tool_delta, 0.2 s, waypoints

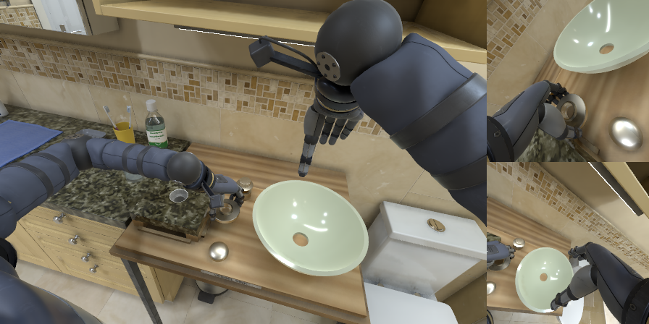R 141 236 338, 0 100 0, 44 0 90, 96, tips 15 -12 123, 21 106 124, 4 106 125, -13 107 122, -28 104 102. L -13 527 435, 0 100 0, -79 0 -62, 75, tips 16 -4 125, 21 -94 125, 3 -94 125, -13 -88 122, -27 -90 108. Camera 1481, 5 62 78, 100 -7 0

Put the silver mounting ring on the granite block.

R500499499 L481512461500500515485t502454491i499528499m501516499r501506500l500500500
